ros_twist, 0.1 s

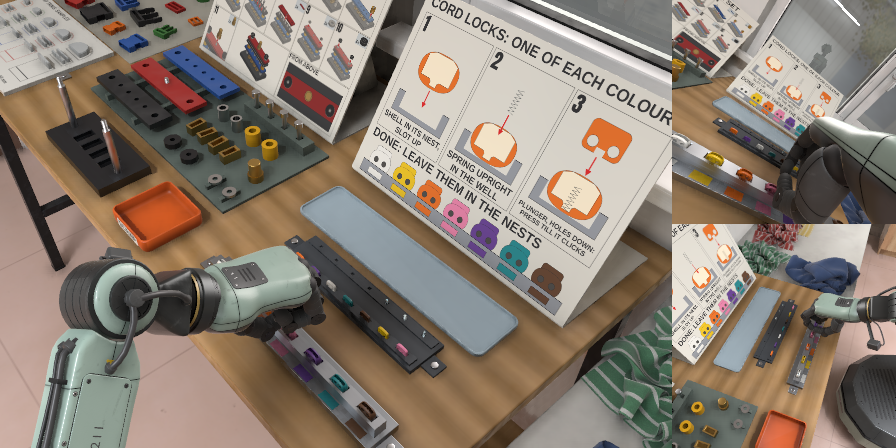R 579 51 56, 27 -14 -95, 84 -45 31, 0, tips 22 47 129, 25 64 131, 9 52 83, -13 49 73. Base. Camera 162 -255 713, 62 36 -70, 49 -87 -1

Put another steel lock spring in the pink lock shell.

twist: {linear: {x: 0.005, y: 0.002, z: 0.002}, angular: {x: 0.00, y: -0.02, z: 0.06}}
gripper: {position: 0.000}
thumb: {thumb_x: 0.000, thumb_y: 0.000, thumb_z: 0.000}
index: {index_x: 0.000, index_y: 0.000, index_z: 0.000}
middle: {middle_x: 0.000, middle_y: 0.000, middle_z: 0.000}
ring: {ring_x: 0.000, ring_y: 0.000, ring_z: 0.000}
cmd_vel: {linear: {x: 0.000, y: 0.000}, angular: {z: 0.00}}
